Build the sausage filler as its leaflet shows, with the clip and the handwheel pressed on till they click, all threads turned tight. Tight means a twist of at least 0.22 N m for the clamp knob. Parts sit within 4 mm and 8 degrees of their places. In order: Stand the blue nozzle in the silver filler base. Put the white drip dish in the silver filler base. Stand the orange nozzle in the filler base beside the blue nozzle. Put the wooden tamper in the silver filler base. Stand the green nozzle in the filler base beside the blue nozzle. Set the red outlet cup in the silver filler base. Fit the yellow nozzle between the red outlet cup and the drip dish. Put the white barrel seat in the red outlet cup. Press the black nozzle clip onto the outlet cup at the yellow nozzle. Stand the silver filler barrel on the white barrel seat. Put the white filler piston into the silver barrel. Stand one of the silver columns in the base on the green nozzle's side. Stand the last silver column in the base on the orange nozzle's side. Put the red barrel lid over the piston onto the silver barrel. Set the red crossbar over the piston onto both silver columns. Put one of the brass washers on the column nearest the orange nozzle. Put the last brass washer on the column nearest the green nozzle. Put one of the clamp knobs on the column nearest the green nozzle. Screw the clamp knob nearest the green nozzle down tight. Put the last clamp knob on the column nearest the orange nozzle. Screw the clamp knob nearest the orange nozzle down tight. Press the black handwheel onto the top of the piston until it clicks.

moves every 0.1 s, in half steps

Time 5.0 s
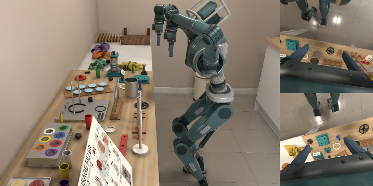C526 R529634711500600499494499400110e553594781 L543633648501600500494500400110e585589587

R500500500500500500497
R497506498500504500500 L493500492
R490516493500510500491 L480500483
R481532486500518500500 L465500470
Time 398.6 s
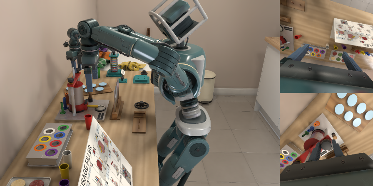C526 R406654632499600500546500589041e473607667 L452617498500600500498500400110e517580465

hold
hold
R502486501
R503468500
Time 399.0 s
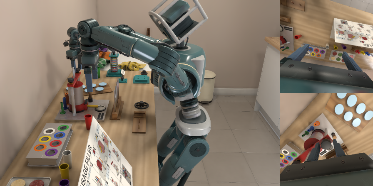C526 R406653633499600500545500589042e473607667 L452617498500600500498500400110e517580465

R512456494
R529454487
R554474477500502500500
R576500467500504500503
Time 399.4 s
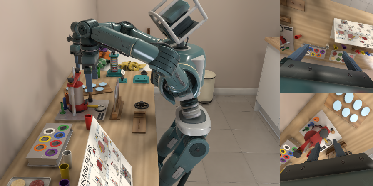C526 R415646629499600500546500589042e476602670 L452617498500600500498500400110e517580465

R590520462
R597528459498504499500
R598532458500504497500
R598532458500504497500e518496523
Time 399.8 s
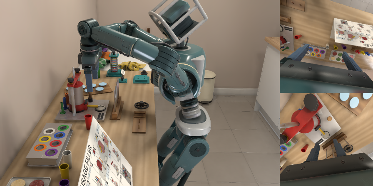C526 R435652620499600500548500588045e481602679 L452617498500600500498500400110e517580465

R599534456498504499500
R598532458498504499500
R594530460500504497503
R587528462
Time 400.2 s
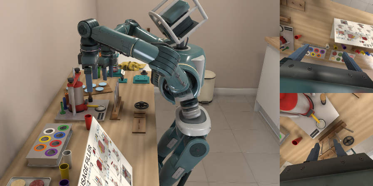C526 R455658611500600500551500586048e483602681 L452617498500600500498500400110e517581465

R570524469500502500500
R545516479500502500500
R521508491
R508502496
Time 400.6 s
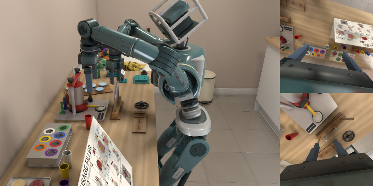C526 R464661607499600500552500585048e482601680 L452617498500600500498500400110e517580465

hold
hold
hold
B495497500
B484490500
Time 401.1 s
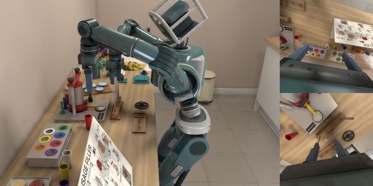C526 R464661607500600500552500585048e483601680 L452617498500600500498500400110e518580466

B471482500
B460475499
B453471499
B451470499
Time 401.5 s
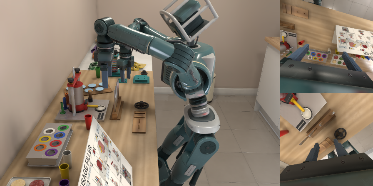C526 R480661617500600500552500585048e499601690 L468617508500600500497500400110e533581475

B452470499
B457473499
B466479499
B479487500
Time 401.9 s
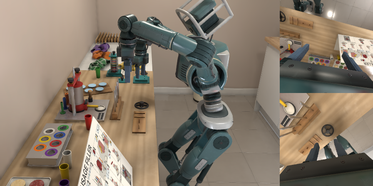C526 R500661629499600500552500585048e518601701 L487616520500600500497500400110e552580486

R495502496 B491495500
hold
hold
hold
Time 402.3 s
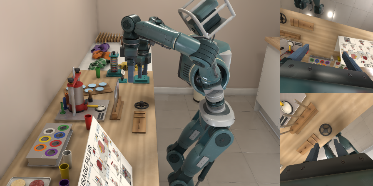C526 R501661630500600500552500585048e520601702 L489617520500600500497500400110e554581487

hold
hold
hold
R500514500
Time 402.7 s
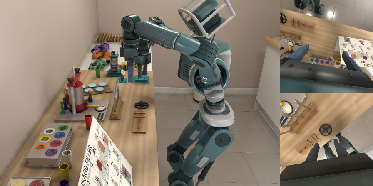C526 R501661630500600500552500585048e520601702 L489617520500600500497500400110e554581487

R500532500
R500554497
R500572497500502500500
R500588497
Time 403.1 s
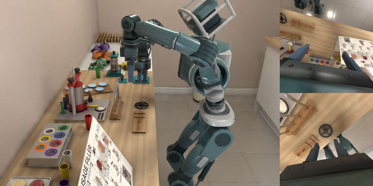C526 R501672629500600500553500585048e518606702 L489617521500600500497500400110e554581487

R498594499
R498588499
R500576497498502499500e487534491
R500554497
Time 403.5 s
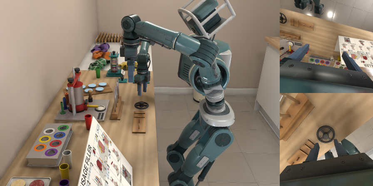C526 R501691629501600500553499585048e514615700 L489617521500600500497500400110e554581487

R498534499
R500516500
R498506499
R500502500
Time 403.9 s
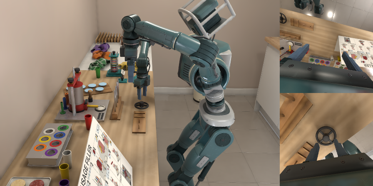C526 R501696629501600500554500584048e514618699 L489617521500600500497500400110e554580487

R500502500
hold
hold
hold
R499514502
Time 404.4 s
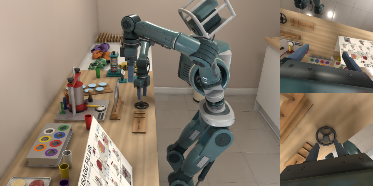C526 R501696629501600500554500584048e514618699 L489617521500600500497500400110e554581487

R497530500500500503500
R497544500
R497546500
R500538500
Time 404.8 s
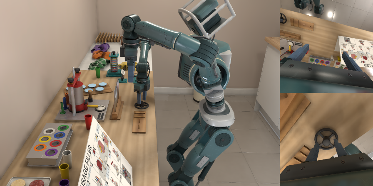C526 R500704629499600500554500584048e512622698 L489617521500600500497500400110e554581487

R500524500
R500512500
hold
hold
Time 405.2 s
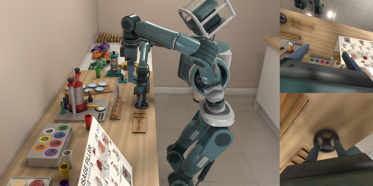C526 R500707629499600500554500584048e512624698 L489617521500600500497500400110e554581487

R500500500500500500460
R500500500500500500460
R500500500500500500460
R500500500500500500464
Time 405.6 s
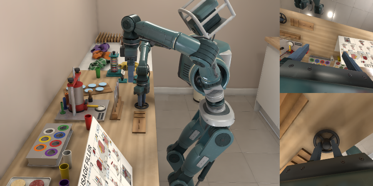C526 R500707629499600500554500584027e512624698 L489617521500600500497500400110e554581487

hold
hold
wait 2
R500482500
R498462503
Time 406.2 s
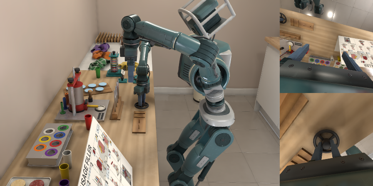C526 R500706629499600500554500584026e512624698 L489617521500600500497500400110e554581487

R492436511500502500500e512460514
R483418523500504500500
R469416539500506500500
R459422556501508498500
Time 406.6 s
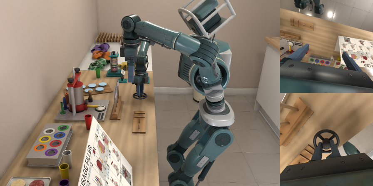C526 R496690634499600500556501583026e517615704 L489617520500600500497500400110e554580487

R453426565501510498500
R450428568500512500500
R448430571500512500500
R448434568500512500500
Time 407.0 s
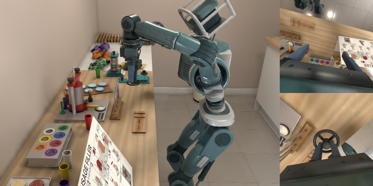C526 R486675648500600500562500578026e525611712 L489617521500600500497500400110e554580487

R446434570500512500500
R449436569503512500500
R448434571503512500500
R445432571500512500500e510478500
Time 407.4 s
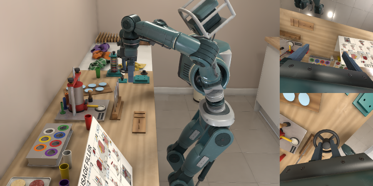C526 R475660664500600500569500572026e529607715 L489617521500600500497500400110e554580487

R448436568500512500500e506476495
R446434570502512501500
R448434571502512501500
R449434569500512500500
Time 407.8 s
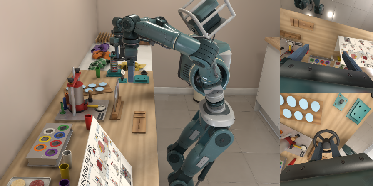C526 R464646679500600499575500566026e529603713 L489617521500600500497500400110e554581488

R451438563500510500500
R455444559502510501500
R467460542503508500500
R480476527
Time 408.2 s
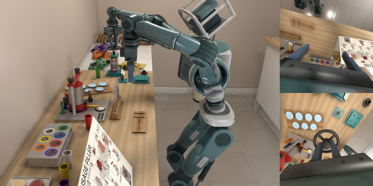C526 R455634691501600499580500560026e525599707 L489617521500600500497500400110e554581488

R489488515502502501500
R495494506
R498498503
hold
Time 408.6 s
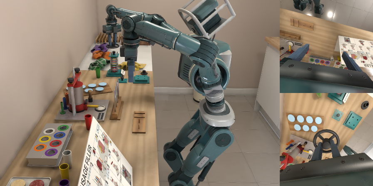C526 R453632693500600500580500560026e524599706 L489617521500600500497500400110e554581488

hold
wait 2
B503502504
B509505516
B517511532
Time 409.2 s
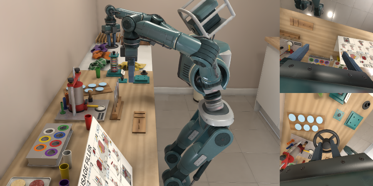C526 R450632690500600500579500561026e521599704 L489616518500600500499500400110e554581486

B524516547
B530521560
B534524567
B535524568
